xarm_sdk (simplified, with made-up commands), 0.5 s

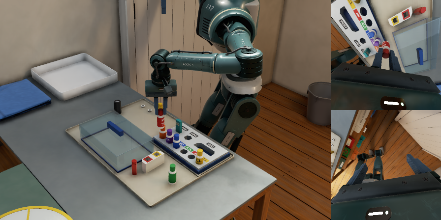R 306 -294 350, 0 0 -100, 0 -100 0, 110. L 333 432 189, 0 0 -100, 100 5 0, 19. Base. Camera 353 1710 985, -2 -85 -53, -100 3 0
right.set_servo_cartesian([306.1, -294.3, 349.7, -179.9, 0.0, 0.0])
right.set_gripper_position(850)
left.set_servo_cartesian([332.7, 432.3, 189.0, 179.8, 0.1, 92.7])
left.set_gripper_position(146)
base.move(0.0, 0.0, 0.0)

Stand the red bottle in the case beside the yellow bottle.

right.set_servo_cartesian([306.1, -294.4, 349.7, -180.0, 0.0, 0.0])
left.set_servo_cartesian([235.7, 496.3, 147.9, 180.0, 0.2, 92.7])
left.set_gripper_position(0)
